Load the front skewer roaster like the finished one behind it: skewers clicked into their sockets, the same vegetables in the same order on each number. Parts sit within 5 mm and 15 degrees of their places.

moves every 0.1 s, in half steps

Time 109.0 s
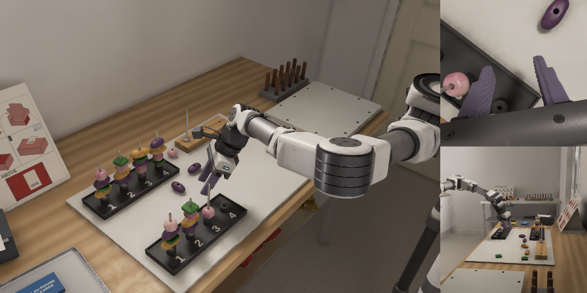C536 R499689464458591494485500599046e560609389

R468504527500538500500e494500506
R468504525500538500500
R468502525500538500500
R468502525500536500497
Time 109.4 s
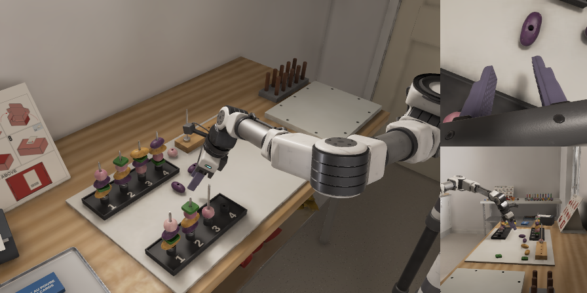C536 R492690470458591507516500599043e559610390

R468500527502536500500
R470500526502538500500
R470500526500538502500
R472500524500536502500e487508515
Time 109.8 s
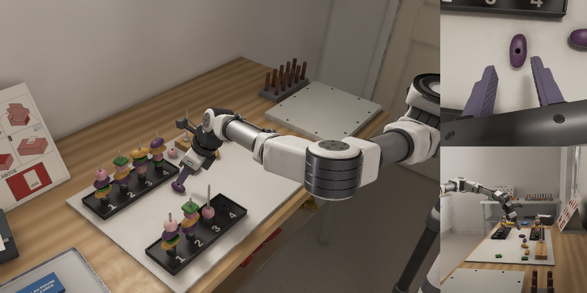C536 R485690475462591518542500591040e557613392

R479502520500528500500
R485502515500520500500
hold
hold
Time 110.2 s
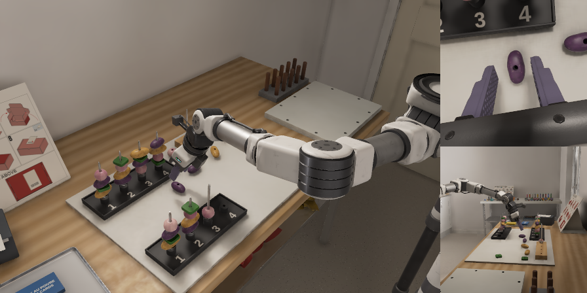C536 R482690478465591524556500583040e555614395

R500500500500500500500
hold
R500500500
R500502500500502500500
R500516498500510500500
R500534498500516500497
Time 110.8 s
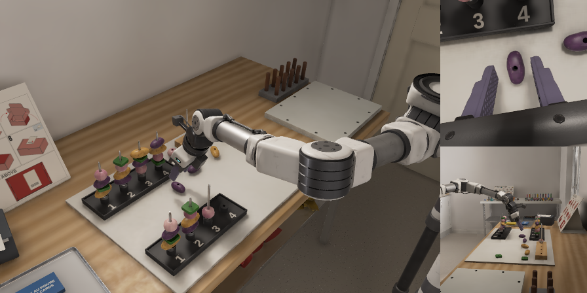C536 R482692478466591525559500581040e555615394

R500546498500516500500
R500548500500510500500e496526502
R500542500e494520506
R500530500500502500497e494514506
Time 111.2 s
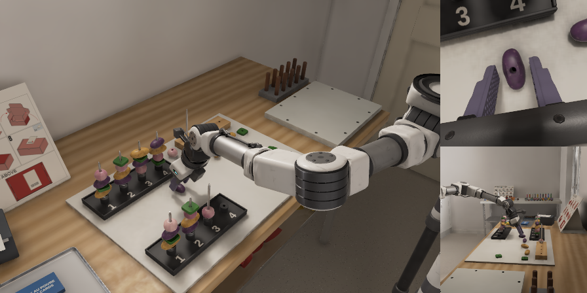C536 R482701478468591527565500576037e554621394

R500516500500500500497
hold
R500502500500500500497
R500500500
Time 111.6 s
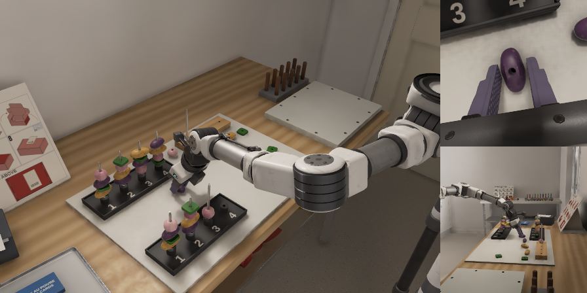C536 R482703478468591527565500576031e554622395

R500500500500500500497
hold
R500500500500500500497
hold
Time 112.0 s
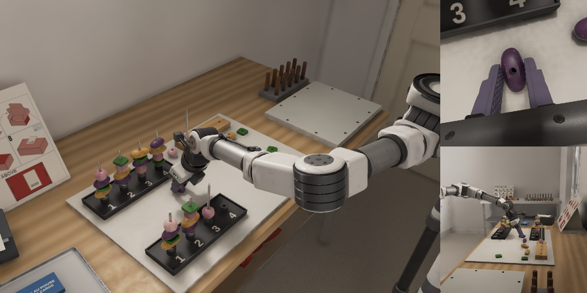C536 R482703478468591527565500576026e554622395

R500498500500500500497
R502484496500494500500
R505470492500486500497
R509464483500476500500
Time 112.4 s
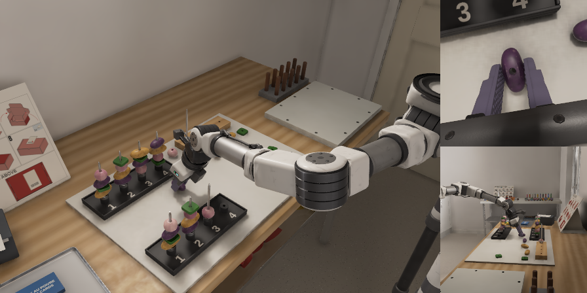C536 R482700478467591526561500579025e555620394

R510464477500468500497
R512464475500462500500
R514464475500462500500
R516466473500462500500
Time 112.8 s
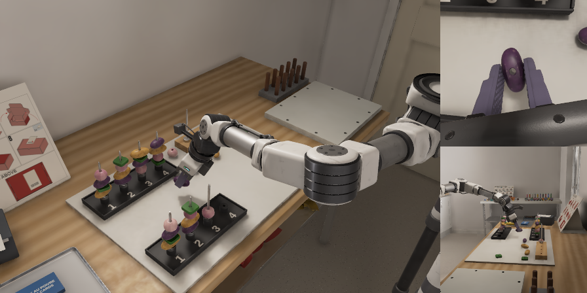C536 R485692472461591517539500592024e557614391

R516466473500462500500e512468493
R518468473500462500500e510466497
R518468473500462500500
R520468472500462500500
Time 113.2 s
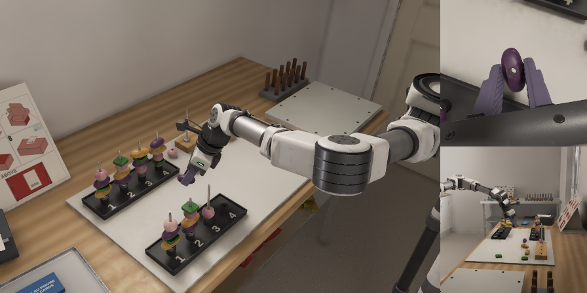C536 R488685466458590506512499599024e560607390

R520468472500462500500
R520468472500462500500
R520468474498462498500
R520466474498462498500
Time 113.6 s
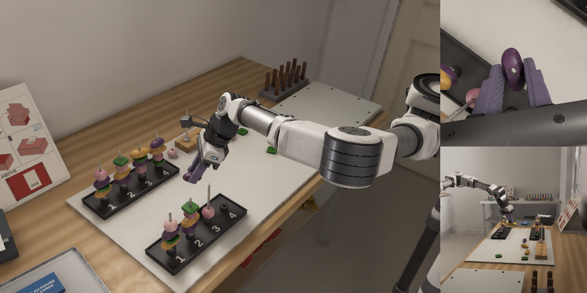C536 R492679461458590495487499599024e562602389

R520466476500462500500e508468503
R520468472500462500500
R518466473500462500500e506492498
R518468473500462500500e503512492
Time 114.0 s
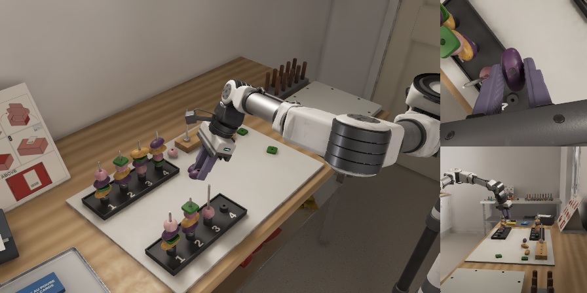C536 R497671455462591482457499590024e564598389

R518470469500462500500
R519474464500462500500
R519476464498464500500
R516482467498468498500
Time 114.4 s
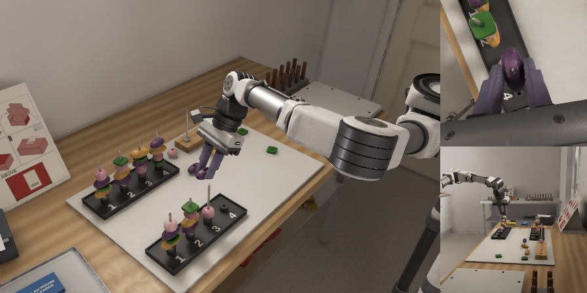C536 R501665448468591472433499575024e566597388

R512488471500474498500
R509496481500482500500
R503502490
R500504496500496500500
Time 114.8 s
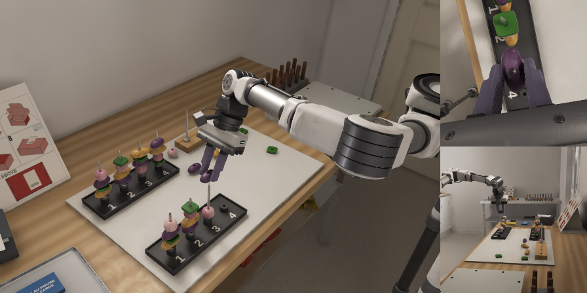C536 R503664444472591468424500565024e567596387

hold
R500500500500500500500
hold
hold
R502504500
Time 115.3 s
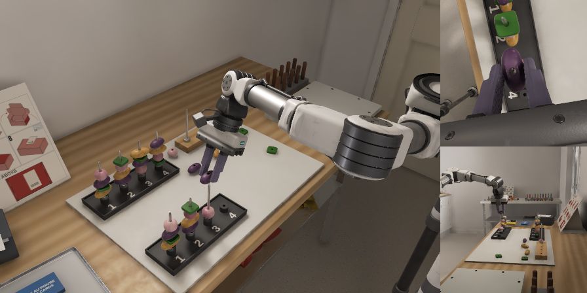C536 R503664443473591468423499564024e567596387

R506510500
R506516500
R502524500
R500544502e490516503
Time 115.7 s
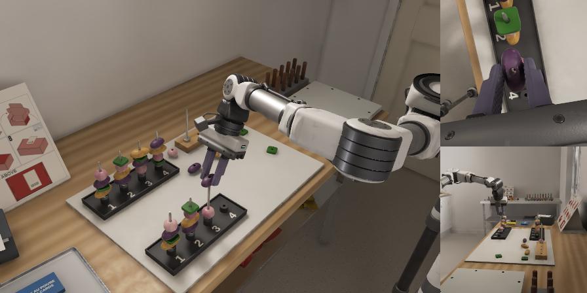C536 R504667443473591468423499564024e567598386

R500566502e486526503
R500576500
R500576500
R500558500
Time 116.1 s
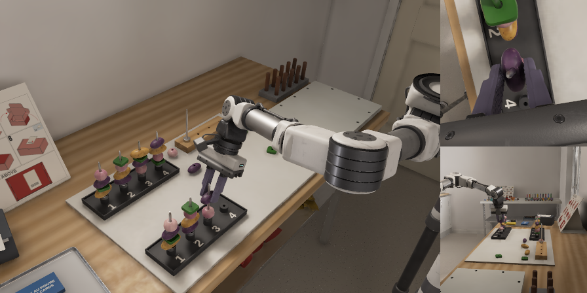C536 R504682444473591468423500564024e563605387

R500536500
R500516500
hold
hold
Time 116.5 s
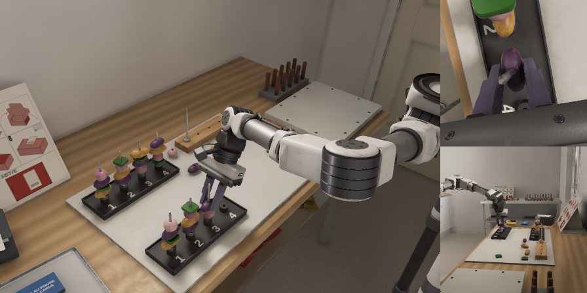C536 R504687444473591468423500564024e562608387

hold
R500500500500500500514
hold
hold
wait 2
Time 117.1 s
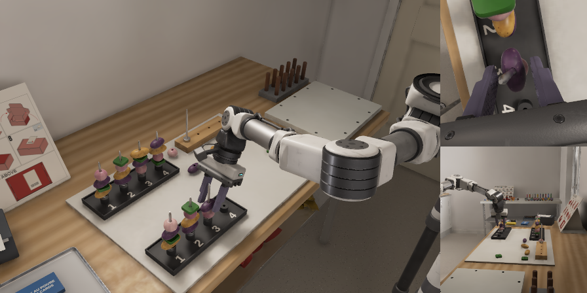C536 R504687444473591468423500564038e562608387

hold
R506488506500500500508
R515468517
R525462540e491474517
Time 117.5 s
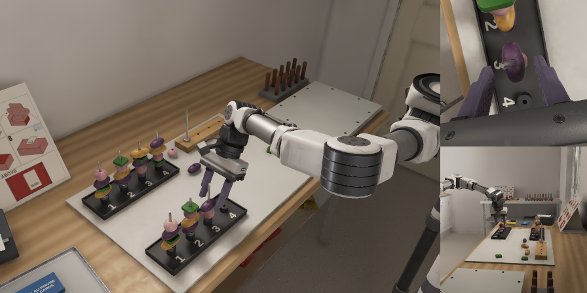C536 R506683446472591468423499564046e563607387

R534472572e471480540
R537488595e453494562
R536502606e445508570
R534508608500498500500e442514585
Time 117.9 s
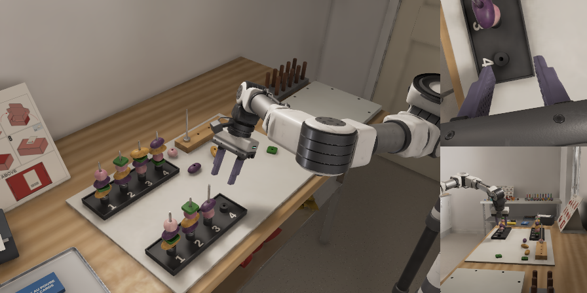C536 R512681463472591468423499564046e554605398

R530512606500494500500e445516590
R526512606500494500500e449518596
R524514608500494500500e455520598
R524514608500492500500e462522601
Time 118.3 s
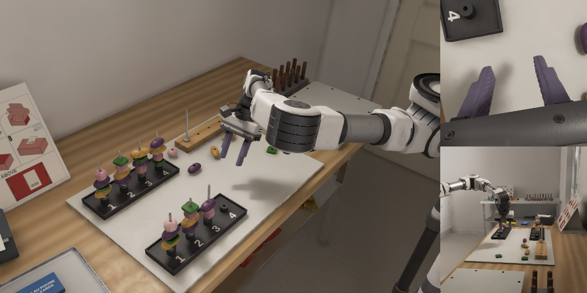C536 R519684489474591466420500560046e543608419

R522514609500492500500e468526609
R520514609500494500500e476524606
R520514609502494500500e484524610
R520512609502494500500e492520607
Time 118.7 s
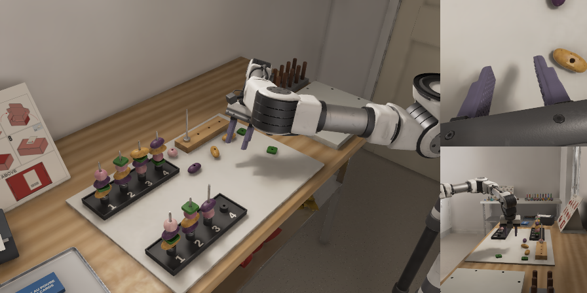C536 R524687513477591465417500556046e538614442

R518512609500494500500e500518608
R518510609500494500500
R518510609500494502500
R518510609502494502500
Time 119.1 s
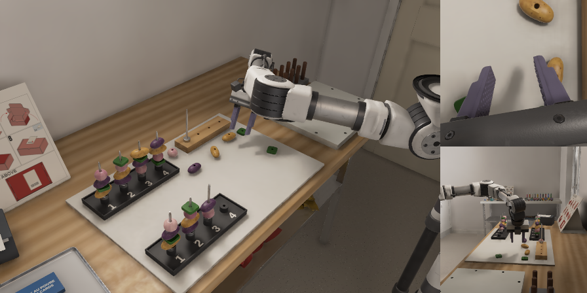C536 R528690536478590463415500552046e539618466

R518512609e528520604
R517512595e531512594
R516510573
R509506545
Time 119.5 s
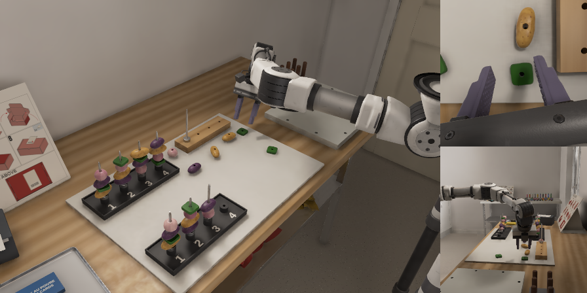C536 R531692553479590463414501551046e545622485

R504500520
hold
hold
hold
hold
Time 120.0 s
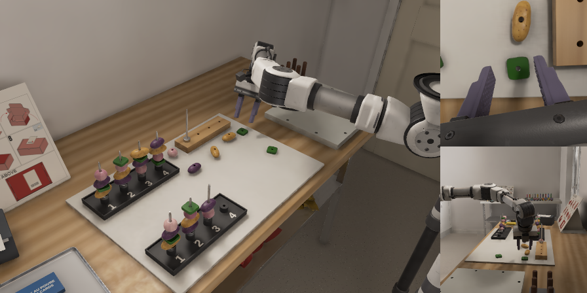C536 R532692555478591464414500551046e546622488

R498516500500508500500
R496534500500514500497
R498546500500514500500
R500546500500508500500
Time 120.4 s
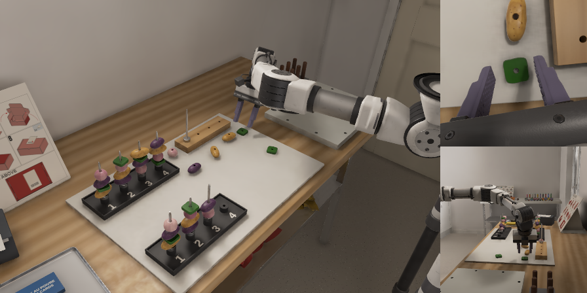C536 R531698555476591465418500557046e546625487

R500538500e502514504
R500528500
R500514500500500500497
R500506500
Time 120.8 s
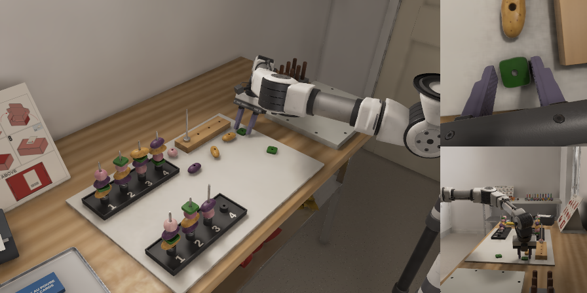C536 R531704555475590465419500558040e546628488

R500500500500500500497
R500500500
R500500500500500500497
hold
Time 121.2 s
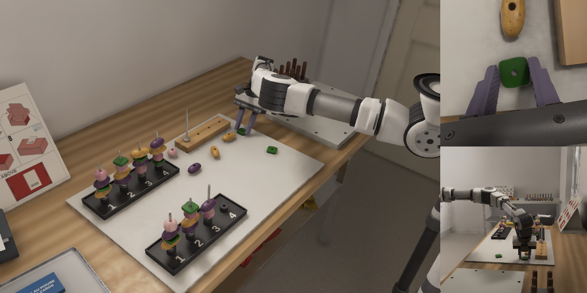C536 R531704555475590465419500559034e546628488

R500496498500500500497
R499476490
R496454476500500500497
R492442446500502500497
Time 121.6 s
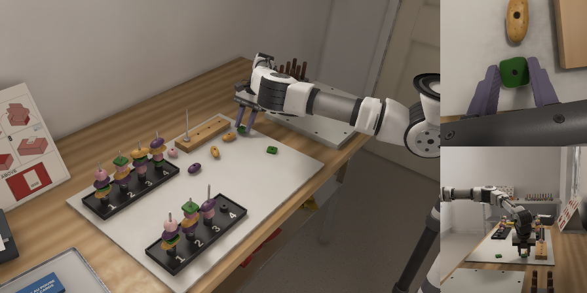C536 R531699553475590465419500559033e545625485

R486442419500502500497e470452418
R483448403
R480454397500502498500
R478458395
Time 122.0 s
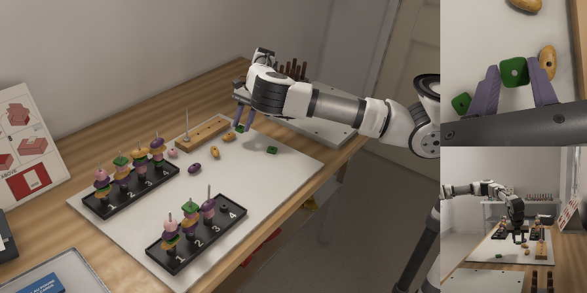C536 R527688534474591467420499560032e539617465

R476462394498502498497e492462396
R476464396
R476466396498502500500
R474468394
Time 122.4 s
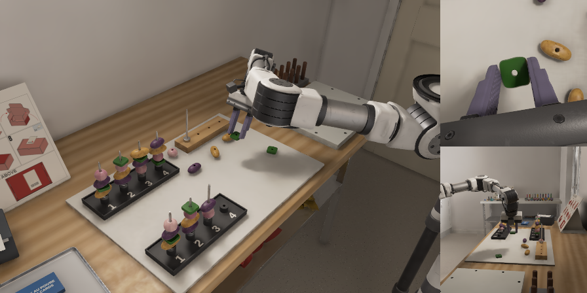C536 R522680512474591467421500561032e538610442

R472470394500502500500e518474396
R472470394e526470398
R472472394e533472401
R472474394500502498500e539478403
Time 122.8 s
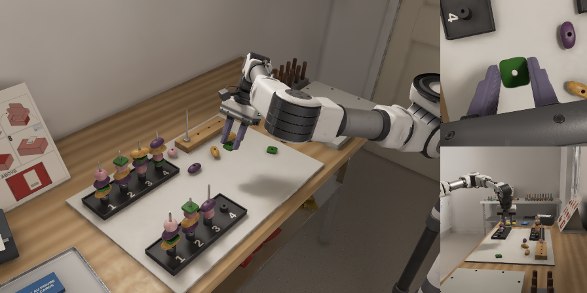C536 R516673489473591468422499562032e544604420

R470474394e545480404
R470476394498502500500e547484412
R470478394498502500500e552486418
R468480394500502500500e556488421
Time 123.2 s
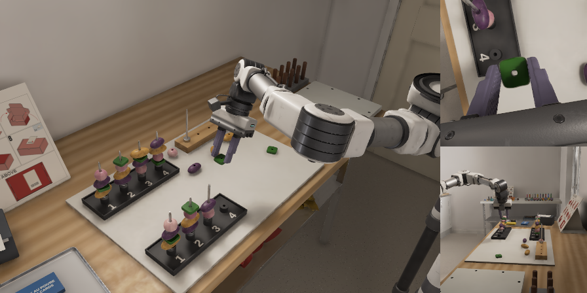C536 R510668466473591468423500563032e554600401

R468480396500502500500e557490427
R471480406e552492440
R474486422e543494455
R484494449
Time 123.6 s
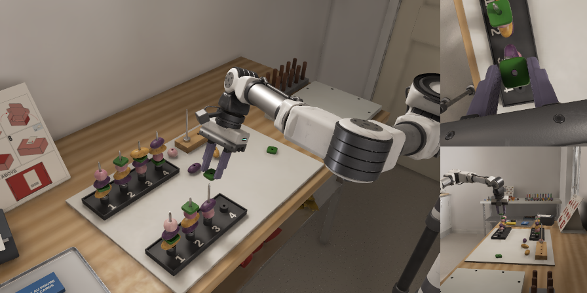C536 R504664446473591468423500564032e565599388

R492500475
R497504492
hold
hold
